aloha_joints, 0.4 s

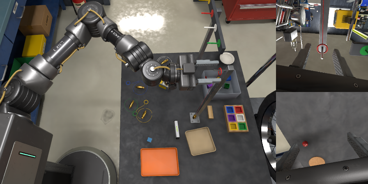R joints 96 23 -110 82 -73 8 149, 585 -217 161, 0 0 -100, 0 100 0, 110. L joints 103 58 -101 108 -6 -53 91, 725 369 513, 100 8 0, -8 98 17, 50. Torso joints 819. Base. Camera 514 17 1099, -6 41 -91, 100 6 -4
[1.801, 1.015, -1.767, 1.888, -0.111, -0.931, 1.588, 0.45, 1.672, 0.405, -1.921, 1.438, -1.274, 0.133, 2.609, 1.00, 0.819, 0.000, 0.000, 0.000]

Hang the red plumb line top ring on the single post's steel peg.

[1.806, 1.100, -1.732, 2.067, -0.179, -1.026, 1.620, 0.45, 1.672, 0.405, -1.921, 1.439, -1.275, 0.133, 2.610, 1.00, 0.819, 0.000, 0.000, 0.000]
